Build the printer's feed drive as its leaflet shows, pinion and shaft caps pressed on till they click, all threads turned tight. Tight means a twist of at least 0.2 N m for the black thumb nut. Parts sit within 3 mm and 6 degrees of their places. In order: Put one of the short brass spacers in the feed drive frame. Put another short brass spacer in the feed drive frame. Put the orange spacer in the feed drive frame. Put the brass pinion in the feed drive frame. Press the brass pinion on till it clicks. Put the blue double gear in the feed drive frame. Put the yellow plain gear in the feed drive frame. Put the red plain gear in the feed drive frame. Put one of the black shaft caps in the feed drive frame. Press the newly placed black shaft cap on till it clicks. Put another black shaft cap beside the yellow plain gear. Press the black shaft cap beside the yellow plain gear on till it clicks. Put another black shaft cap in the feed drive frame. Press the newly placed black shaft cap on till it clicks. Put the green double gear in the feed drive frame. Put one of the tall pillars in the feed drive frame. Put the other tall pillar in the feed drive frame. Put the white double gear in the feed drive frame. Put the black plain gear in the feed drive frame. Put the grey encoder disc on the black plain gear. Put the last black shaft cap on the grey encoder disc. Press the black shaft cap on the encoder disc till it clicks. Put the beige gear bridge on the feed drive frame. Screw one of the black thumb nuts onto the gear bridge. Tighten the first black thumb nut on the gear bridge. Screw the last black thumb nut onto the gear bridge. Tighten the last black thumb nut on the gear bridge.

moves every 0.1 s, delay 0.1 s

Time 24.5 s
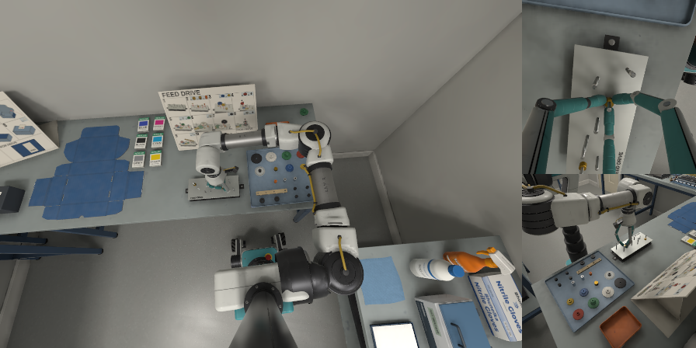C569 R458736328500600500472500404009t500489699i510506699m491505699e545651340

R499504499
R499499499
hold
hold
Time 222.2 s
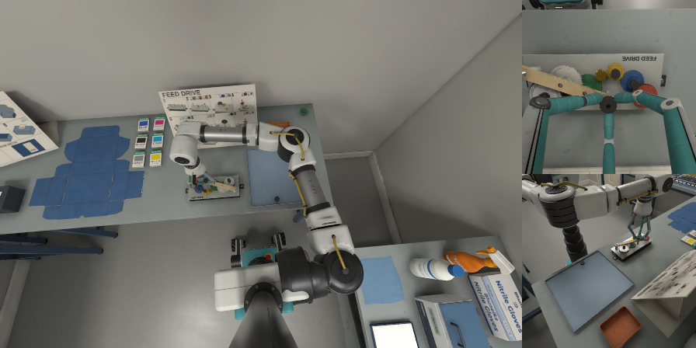C569 R440727333500600500410500544020t500483698i513507699m485509699e528653338

R499500499500543500500t500514495i480490492m521489492
R499499499500559500500
R499499499500566500500m520488492
R499499499500568500500
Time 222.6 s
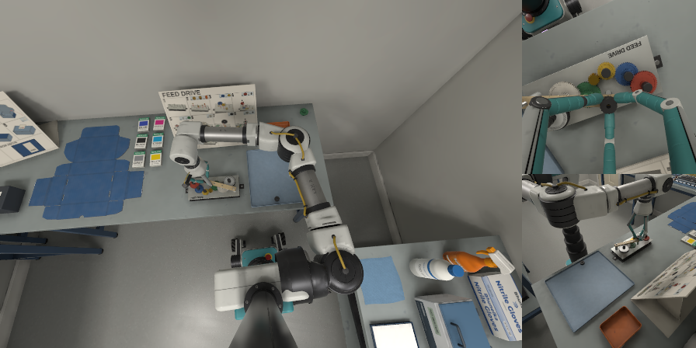C569 R439727333500600500446500584019t500484698i513507699m486509699e529653338

R499499499500569500500
R499499499500570499500
R499499499500570499500
R500499498500570500500
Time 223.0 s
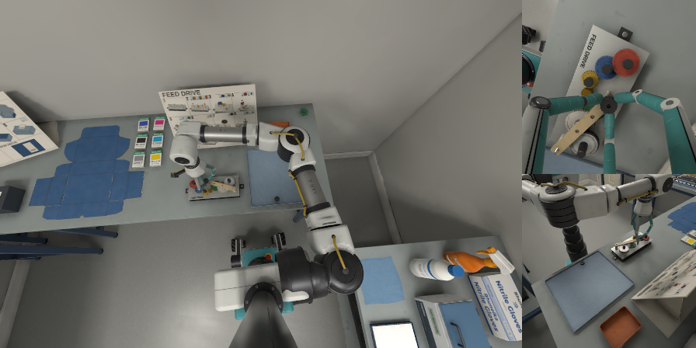C569 R439727333500600500521500598019t500484698i513507699m486510699e528653337

R500499498500569500500
R500499498500569500500t500513496i479491492m520486492
R499499498500569500500
R499499498500570500500
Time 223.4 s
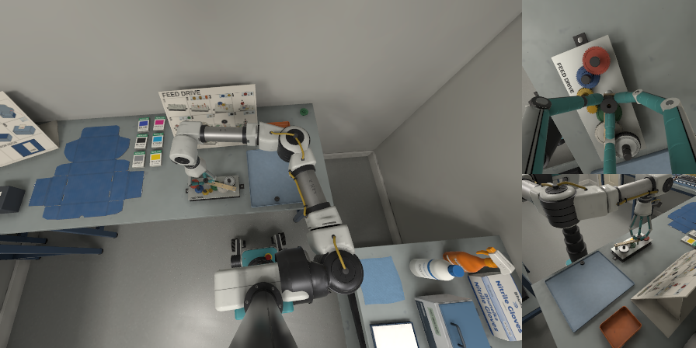C569 R440727333500600500583500555019t500484698i514507699m486510699e529653337

R499499498500570500500
R499499498500570500500
R499499498500569500500
R499499498500569500500
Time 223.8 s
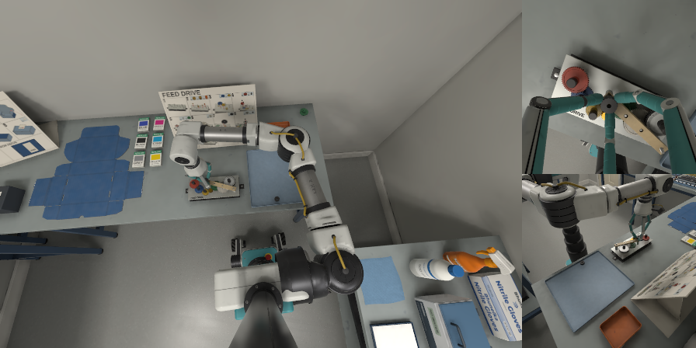C569 R440727333500600500598500480019t500484698i514507699m486510699e529653337

R499499498500569500500i478492492m519486492
R499499498500570500500
R498499498500570500500
R498499498500570500500
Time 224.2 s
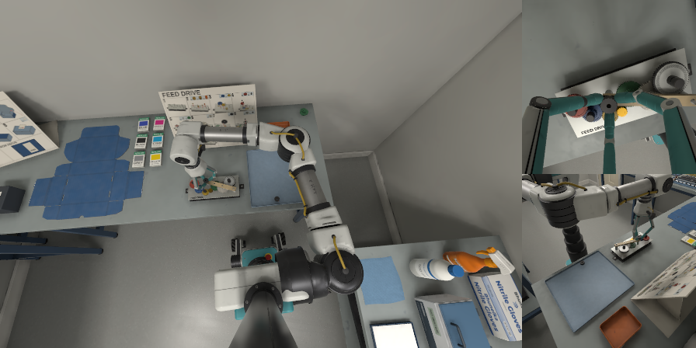C569 R440727333500600500556500417019t500484698i514507699m486509699e529653338

R498499498500569500500
R498499498500569500500
R498499498500569500500
R498499498500569500500
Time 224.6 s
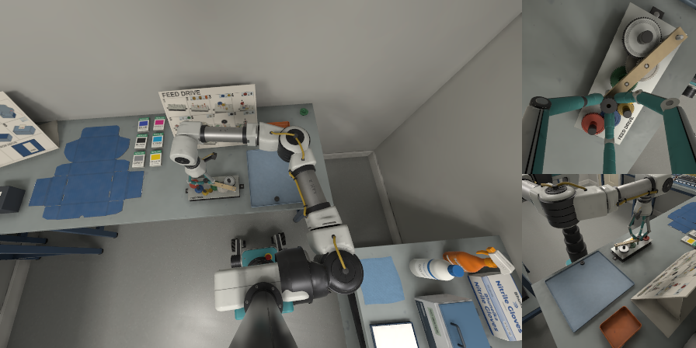C569 R440727333500600500481500402019t500484698i514507699m486509699e528654338

R498499498500570500500
R498499499500570500500
R498499499500568500500
R498499499500559500500
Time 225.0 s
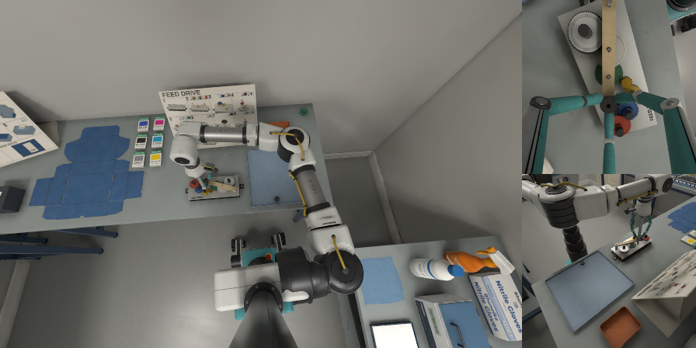C569 R440727333500600500418500443019t500484698i513507699m486509699e528654338

R498499499500547500500
R498499499500530500500
hold
hold
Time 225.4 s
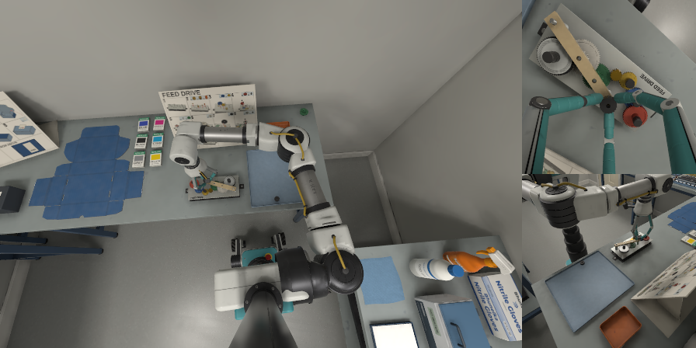C569 R439727333500600500402500482019t500483698i513507699m485508699e528654338

hold
hold
hold
R499499499501494500500t500507498i489496496m510493496
R499499499501485500500t500501500i500500501m500500501
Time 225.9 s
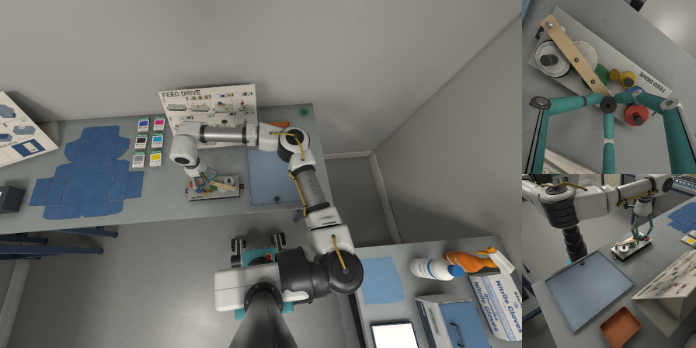C569 R439727333500600500401500483019t500483698i513507699m485508699e528654338

R499499499500465500500t500499500i501501500m499501500
R499500500500446500500t500499500i502501500m499501500
R499500500500431500500t500498499m499502499
R499500499500425500500t500498500i502501500m498502500
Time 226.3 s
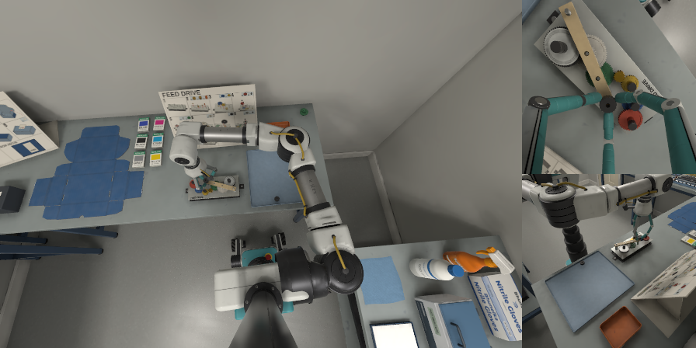C569 R439727333500600500416500445024t500481699i515509699m484509699e528654338

R500500499500422500500t500498500
R500500499501422500500t500499500
R500500499501422500500i503501500m499501500
R499500499501422500500t500499501i503502500
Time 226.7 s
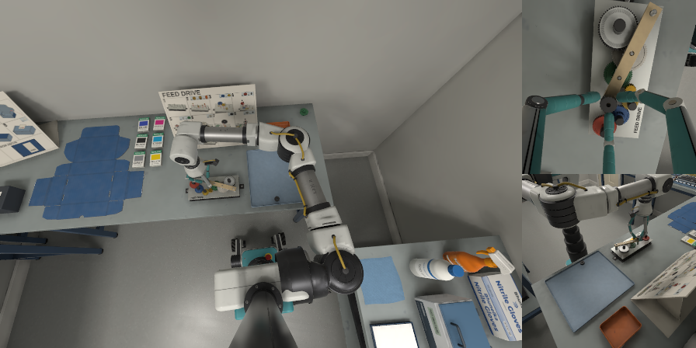C569 R440727333500600500487500401028t500479698i517510699m482510699e529654338

R499500499500421499500m499501500
R499500499500421499500
R500500499500421500500
R500499499500422500500
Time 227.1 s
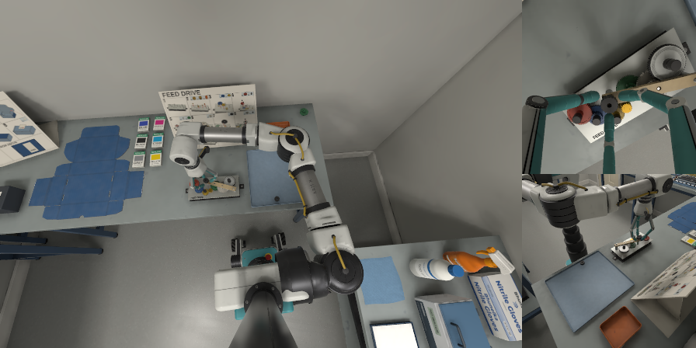C569 R440727333501600500569500427032t500478700i519511699m481511699e528653337

R500499499500422500500
R499499499500422500500
R499499499500422500500
R499499499500422500500
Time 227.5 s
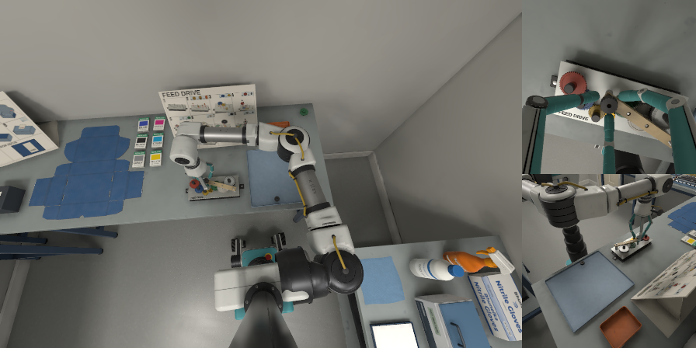C569 R440727333500600500600500506032t500478700i519511699m481511699e528653338

R499499499500421500500
R499499499500421500500
R499499499500421500500
R500499499500422500500
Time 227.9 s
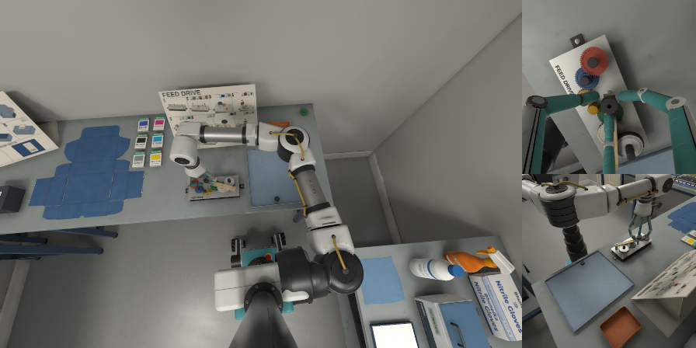C569 R440727333500600500558500581032t500478700i519511699m481511699e528653338

R500500499500422500500
R500500499500422500500
R499500499500422500500
R499499499500421500500
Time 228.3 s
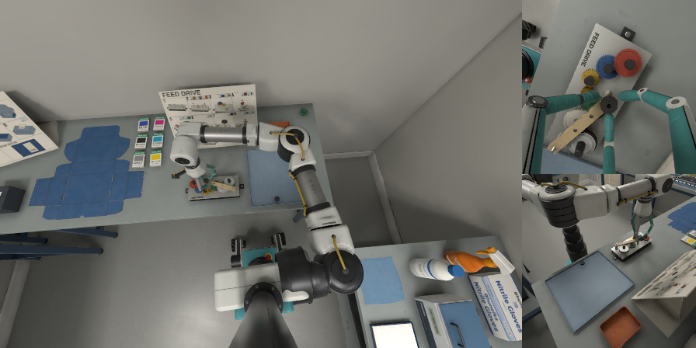C569 R440727333500600500475500597032t500478700i519511699m481511699e529653338

R499499498500421500500
R499499498500425500500
R499499499500446500500
R499499499
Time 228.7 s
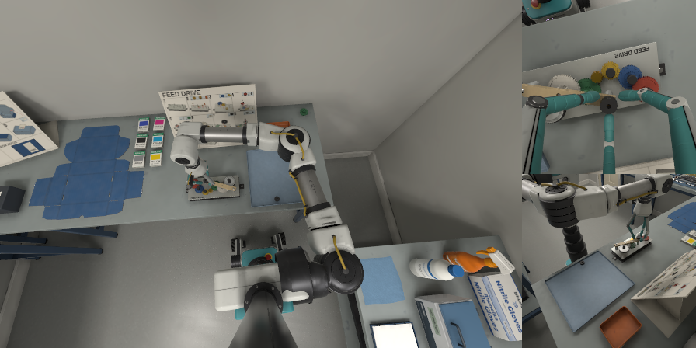C569 R440727333500600500410500544032t500478700i519511699m481511699e529653338

hold
hold
hold
hold
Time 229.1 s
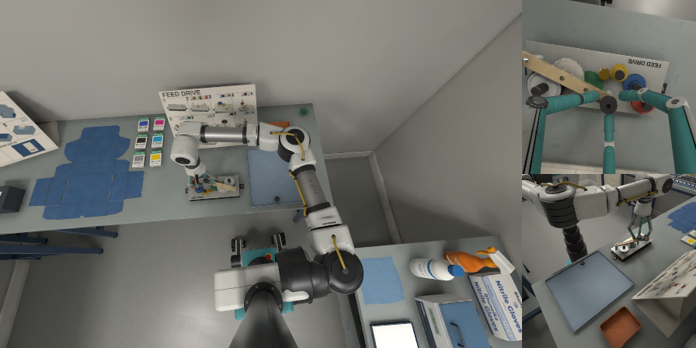C569 R440727333500600500404500529032t500478700i519511699m481511699e529653338

Rt500505500i495497500m504497500
R499499499500503499500i491495500m508495500
R499499499500513499500t500505500i496497500m504498500
R499499499500525500500t500501500m499500500
R500500499501543500500t500507498i493496497m507496497
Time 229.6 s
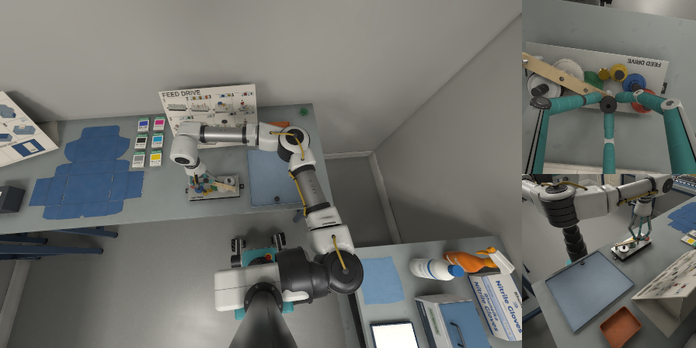C569 R440727333500600500407500536023t500482700i515508700m485509700e528653338

R500500499501558500500t500513496i484492494m515490494
R499499499500568500500t500517494i478489491m521487491
R499499499500572500500i478490491
R499499499500573500500m519487492
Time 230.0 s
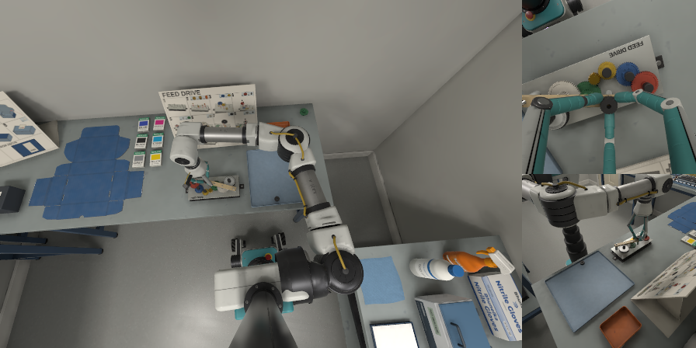C569 R440727333500600500446500584019t500484699i514507699m486509699e528653338

R499499499500574500500
R499499499500574500500m519486492
R499499499500574500500
R500499499500574500500
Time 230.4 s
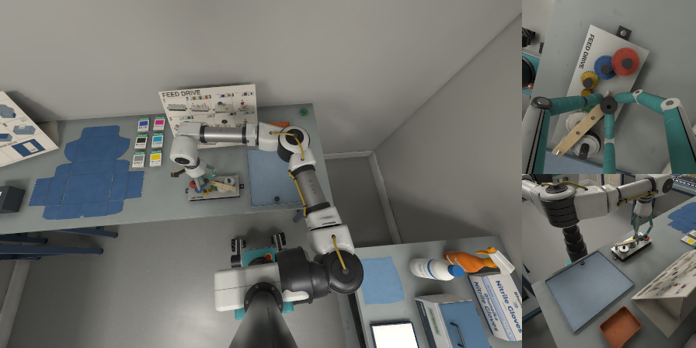C569 R440727333500600500525500597019t500484699i514508699m486509699e528653338

R500499498500574500500
R500499498500574500500
R499499498500574500500
R499498498500574500500
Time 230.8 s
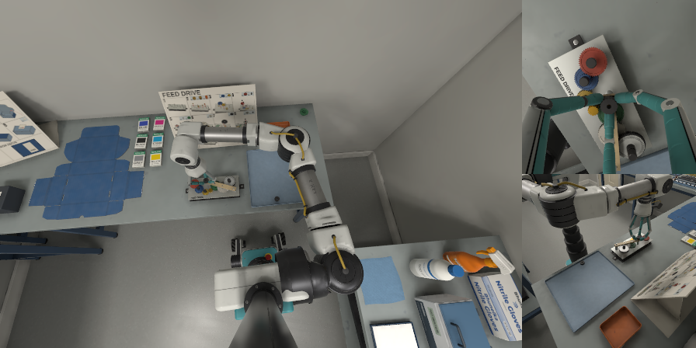C569 R440727333500600500588500547019t500484699i514508699m486509699e529653338

R499498498500574500500i478491491
R499498498500574500500
R499499498500574500500
R499498498500574499500
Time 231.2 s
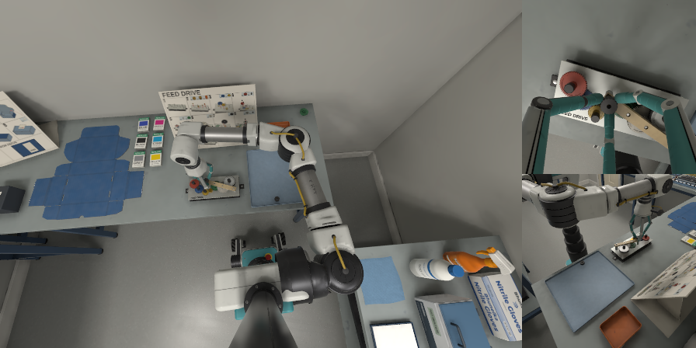C569 R440727333500600500594500466019t500484699i514508699m486509699e529653337

R499498498500574499500e497504499
R499498498500574500500
R499499498500574500500
R499498498501574500500
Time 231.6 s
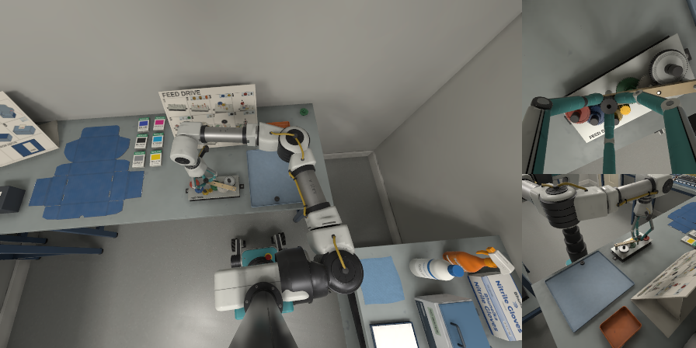C569 R440728333500600500539500408019t500484699i513508699m486509699e529654338

R498498498500574500500
R498498498500574500500
R498498499500574500500
R498498499500574500500
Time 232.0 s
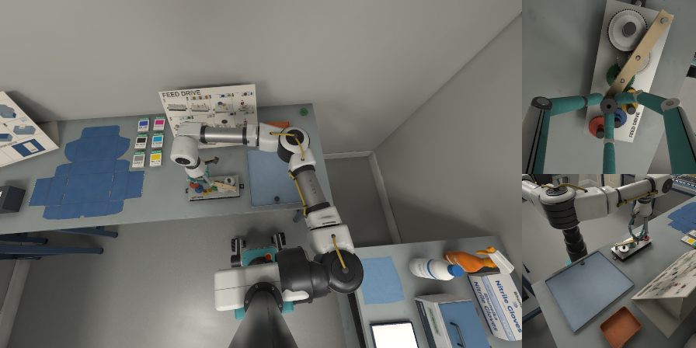C569 R440728333500600500458500409019t500484699i513508699m486508699e528655338

R498498499500572500500
R499498499500562500500
R499498499500549500500
R499498499500531500500
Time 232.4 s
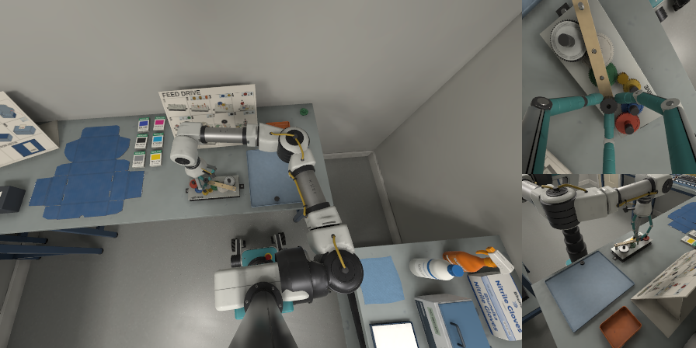C569 R440728333500600500407500464019t500484699i513508699m486508699e528655338

hold
hold
hold
hold
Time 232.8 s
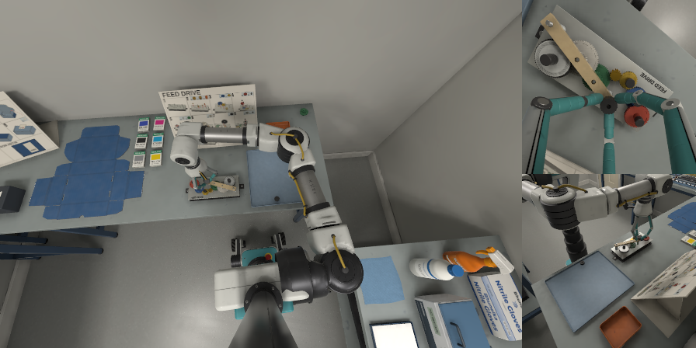C569 R440728333500600500401500483019t500484699i513508699m486508699e528655338

hold
R499498499500494500500t500507497i489496496m510494496
R499498499500486500500t500501500i500500501m500500501
R499498499500466500500t500499500i501500500m499501500
R499498499501446500500t500499500i501501500m499501500
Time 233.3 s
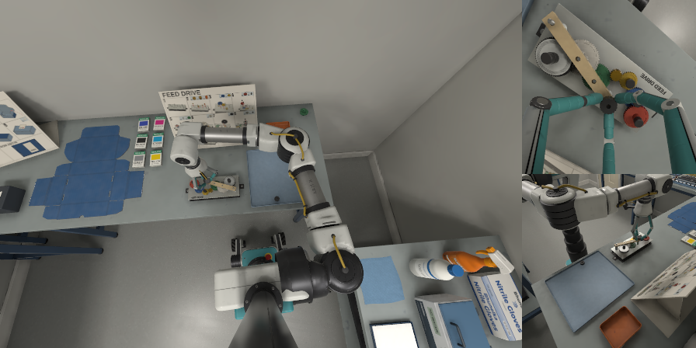C569 R440728333500600500403500474022t500483699i514509700m484508700e529655338

R499499499501431500500t500498499i502501499m499501499
R499500499500424500500t500498500m498501500
R499500499500422500500t500497500i503501500m498502500
R499500499500422500500i503501500
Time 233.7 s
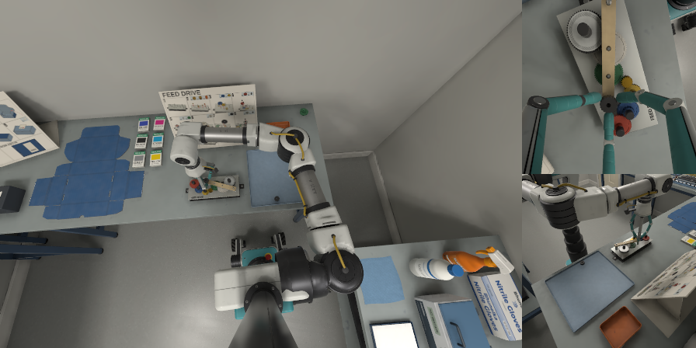C569 R440727333500600500447500415026t500480699i516510699m483510699e528655338

R499500499501422500500m499501500
R500499499501422500500i502501500m499500500
R500499499501422500500m499500500
R500499499500422499500t500499500
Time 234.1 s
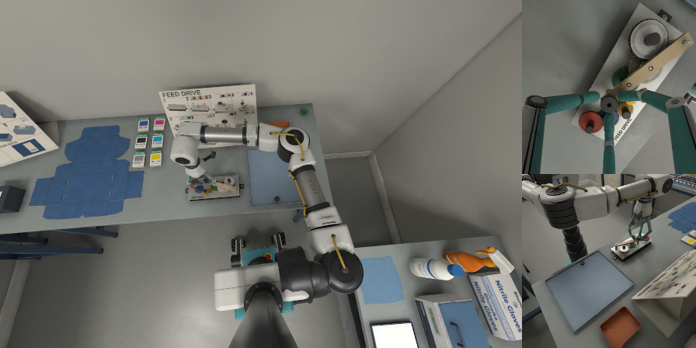C569 R440728333500600500531500405031t500478699i519511699m481511699e529654338

R499499499500422499500
R499499499500421500500
R499499499500421500500
R500499499500422500500
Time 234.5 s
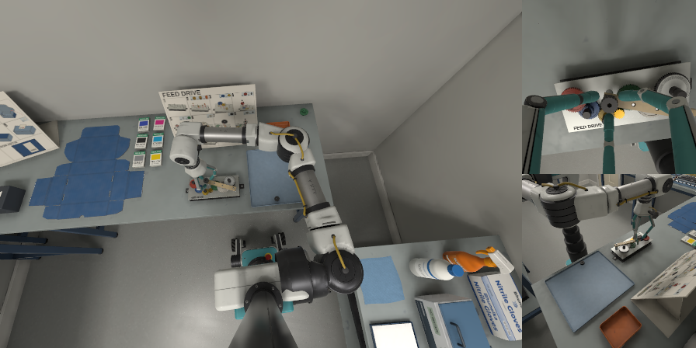C569 R440727333500600500593500463032t500477699i520511699m481511699e529654338

R500499499500422500500
R499499499500422500500
R499499499500421500500
R499499499500422500500
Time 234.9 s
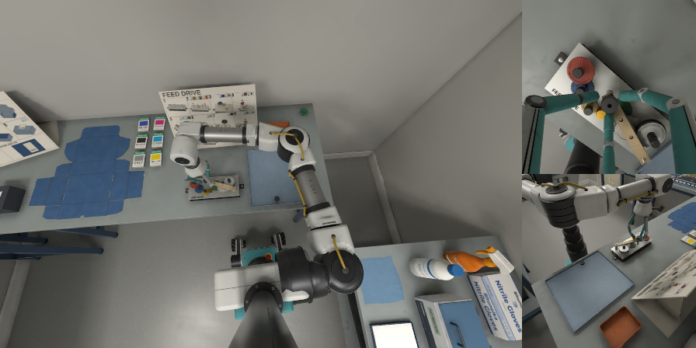C569 R440727333500600500588500548032t500477699i520511699m481511699e528654338

R499499499500422500500
R500500499500422500500
R500500499500421500500
R500499499500421500500
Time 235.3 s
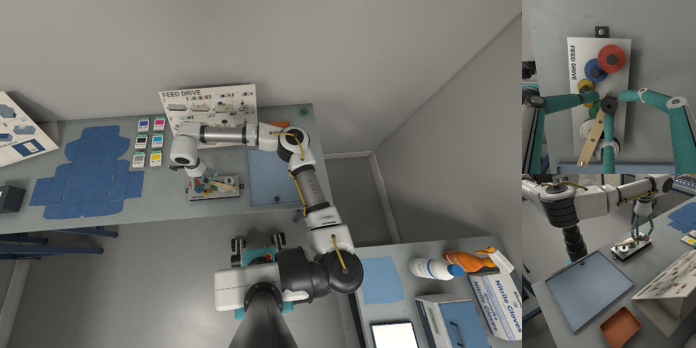C569 R440727333500600500519500598032t500477699i520511699m481511699e529654338

R499499499500422500500
R499499499500422500500
R499499499500422500500
R499499499500426500500
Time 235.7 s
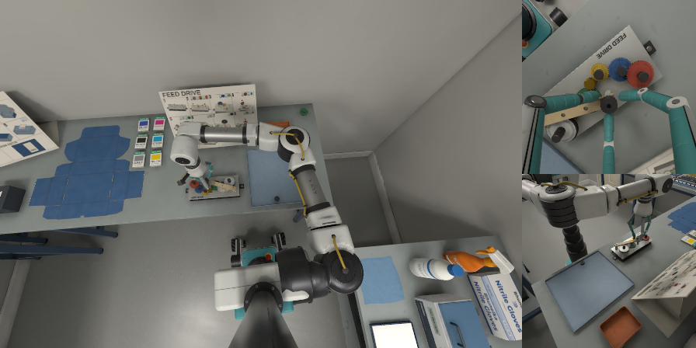C569 R440727333500600500436500577032t500477699i520511699m481511699e529654338

R499499499500446500500
hold
R499499499500488500500
hold
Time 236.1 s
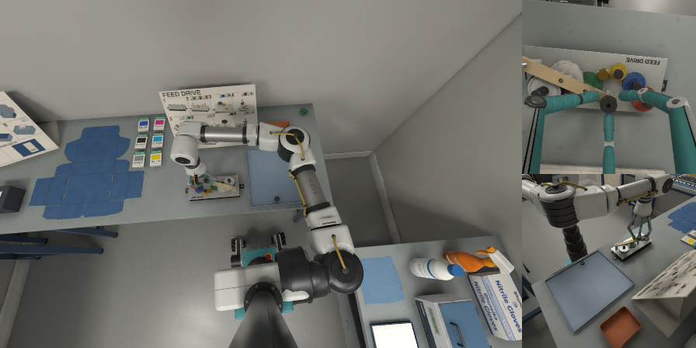C569 R440727333500600500405500530032t500477699i520511699m481511699e529654338

hold
hold
R499500498500501500500t500504500i496497500m504498500
R500500498500504500500t500510500i491495500m508495500
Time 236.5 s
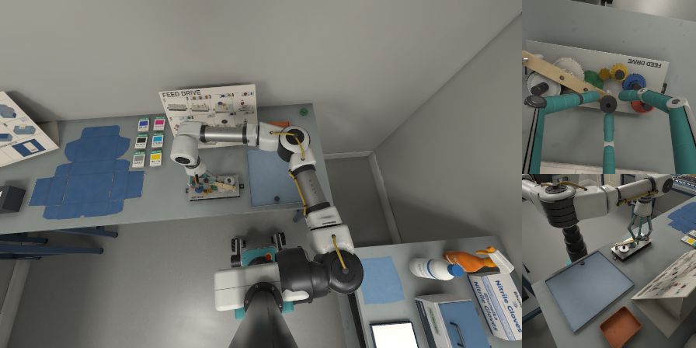C569 R440727333500600500404500529030t500478699i519511699m481511699e529654338

R500499498501513499500t500502500i496498499m504498499
R500499499501525499500t500506498i491495497m510494497
R499499499500542500500t500512495i484491493m517489492
R499499499500558500500t500514495i481490492m519487492
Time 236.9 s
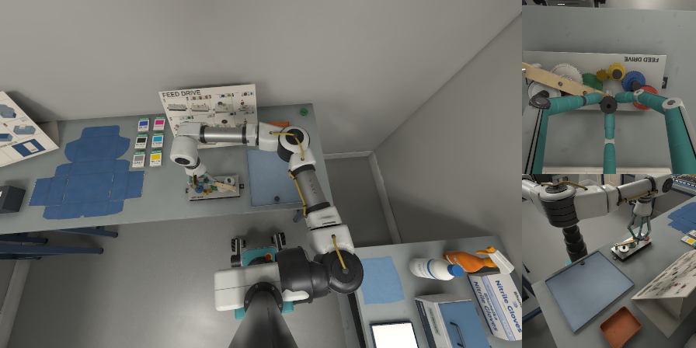C569 R440728333500600500414500550020t500483698i514507698m486509699e529653338

R499499499500568500500t500508498i488495496m512491495
R499499499500572500500
R499499499500573500500
R500499499500574500500
